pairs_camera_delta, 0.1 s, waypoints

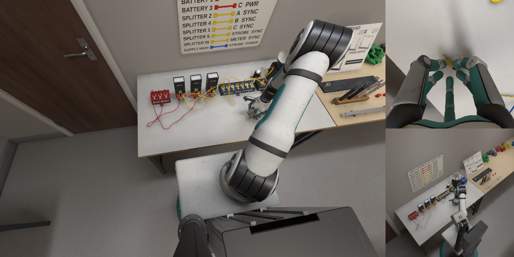R 386 -91 998, -6 47 88, 93 -30 22, 30, tips 0 -24 146, 22 -7 146, 13 18 146, -13 18 146, -22 -7 146. Base. Camera 1659, 0 -44 -90

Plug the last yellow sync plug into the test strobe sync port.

rotation rx=+0.2 ry=+0.0 rz=-0.1 grip=-3 thumb thumb_x=+0 thumb_y=+2 thumb_z=-1 index index_x=-2 index_y=+1 index_z=-1 middle middle_x=-2 middle_y=-2 middle_z=-1 ring ring_x=+2 ring_y=-2 ring_z=-1 little little_x=+3 little_y=+1 little_z=-1 | base forward=+0 left=+1 turn_left=+0.0
